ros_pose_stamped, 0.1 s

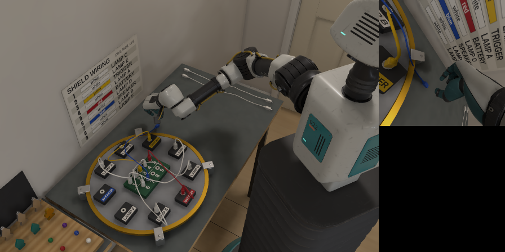R 302 -628 76, -25 -23 -94, 67 -74 0, 13, tips 15 27 124, 15 66 126, 7 43 74, -10 40 66, -21 39 60. Base. Camera 609 419 1142, -28 -63 -72, -92 40 0
pose: {position: {x: 0.3024, y: -0.6281, z: 0.0757}, orientation: {x: 0.919, y: 0.356, z: -0.160, w: 0.061}}
gripper: {position: 0.0129}
thumb: {thumb_x: 0.0150, thumb_y: 0.0269, thumb_z: 0.1242}
index: {index_x: 0.0153, index_y: 0.0665, index_z: 0.1255}
middle: {middle_x: 0.0065, middle_y: 0.0431, middle_z: 0.0742}
ring: {ring_x: -0.0099, ring_y: 0.0404, ring_z: 0.0660}
little: {little_x: -0.0211, little_y: 0.0389, little_z: 0.0598}
base: {forward: 0.0000, left: 0.0000, turn_left: 0.000}

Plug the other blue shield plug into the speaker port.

pose: {position: {x: 0.3047, y: -0.6241, z: 0.0581}, orientation: {x: 0.918, y: 0.360, z: -0.154, w: 0.062}}
thumb: {thumb_x: 0.0152, thumb_y: 0.0274, thumb_z: 0.1242}
index: {index_x: 0.0151, index_y: 0.0664, index_z: 0.1255}
ring: {ring_x: -0.0099, ring_y: 0.0404, ring_z: 0.0659}
little: {little_x: -0.0208, little_y: 0.0388, little_z: 0.0598}
base: {forward: -0.0002, left: -0.0001, turn_left: 0.000}
